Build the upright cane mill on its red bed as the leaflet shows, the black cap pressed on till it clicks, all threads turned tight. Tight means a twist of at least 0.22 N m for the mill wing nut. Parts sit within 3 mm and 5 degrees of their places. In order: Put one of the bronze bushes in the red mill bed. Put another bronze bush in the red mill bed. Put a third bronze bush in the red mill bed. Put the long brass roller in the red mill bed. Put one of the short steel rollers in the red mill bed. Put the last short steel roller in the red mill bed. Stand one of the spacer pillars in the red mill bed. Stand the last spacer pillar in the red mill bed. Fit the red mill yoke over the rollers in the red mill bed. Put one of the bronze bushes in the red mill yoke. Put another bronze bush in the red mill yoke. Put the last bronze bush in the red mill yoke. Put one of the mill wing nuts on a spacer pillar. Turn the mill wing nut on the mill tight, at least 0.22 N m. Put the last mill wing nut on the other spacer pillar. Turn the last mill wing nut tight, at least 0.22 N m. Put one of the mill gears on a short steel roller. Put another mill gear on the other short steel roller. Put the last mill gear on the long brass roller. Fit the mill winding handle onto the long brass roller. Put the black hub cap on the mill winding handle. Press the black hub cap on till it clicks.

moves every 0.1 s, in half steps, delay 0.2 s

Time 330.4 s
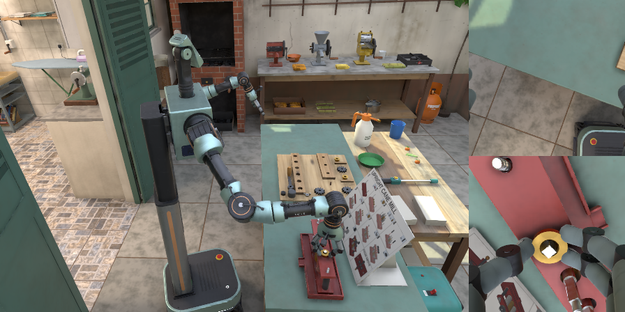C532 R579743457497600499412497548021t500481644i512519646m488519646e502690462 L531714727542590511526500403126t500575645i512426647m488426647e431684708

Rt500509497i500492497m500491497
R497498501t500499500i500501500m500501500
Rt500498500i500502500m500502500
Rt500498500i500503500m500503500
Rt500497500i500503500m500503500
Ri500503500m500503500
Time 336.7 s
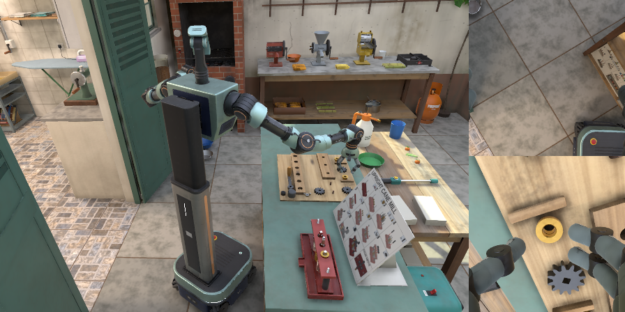C532 R646761613499600500405500532038t500472646i512527647m488527646e574695581 L432714789526590535581500441126t500575645i512426647m488426647e364684712

hold
R497500498
R497516501
R496534502500498500500
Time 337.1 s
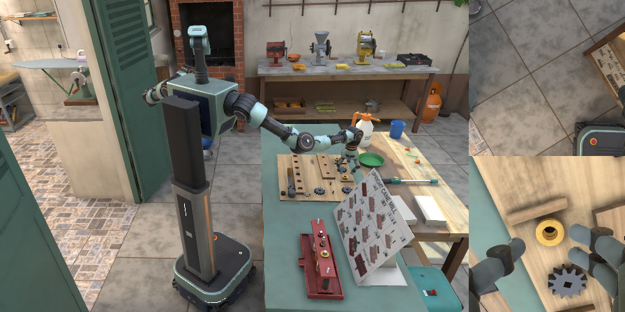C532 R646761613500600500405500532038t500472646i512527647m488527646e573695581 L431714789526590535581500441126t500575645i512426647m488426647e364684712

R497538501
R498530499
R498514499
R497504498
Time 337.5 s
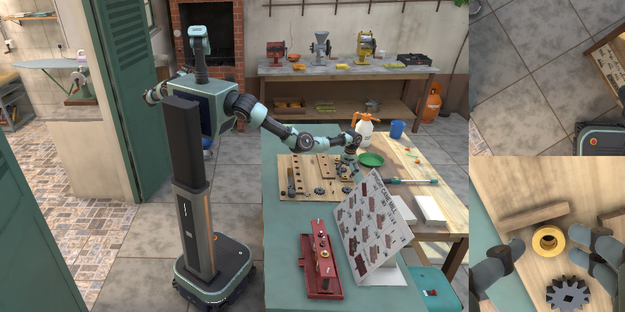C532 R646767614500600500405500531038t500472646i512527647m488527646e573696583 L432714789526590535581500441126t500575645i512426647m488426647e365684712

hold
Rt500504500i500496500m500498501
Rt500512500i500488500m500489501
hold
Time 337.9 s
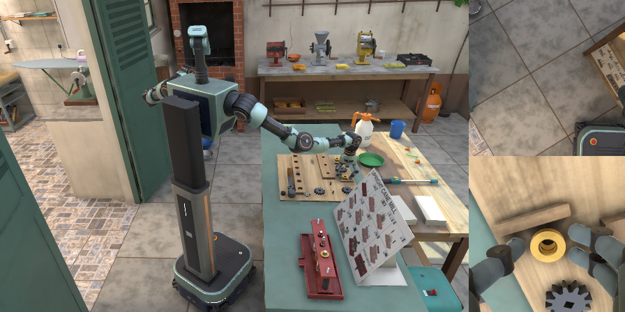C532 R645769614500600500405500531038t500472646i512527647m488527646e573697584 L432714789526590535581500441126t500575645i512426647m488426647e364684712

Rt500504499i500497499m500497499
Rt500512495i500491496m500492496
Rt500522489i500484493m500484493
Rt500528485i500478490m500479491
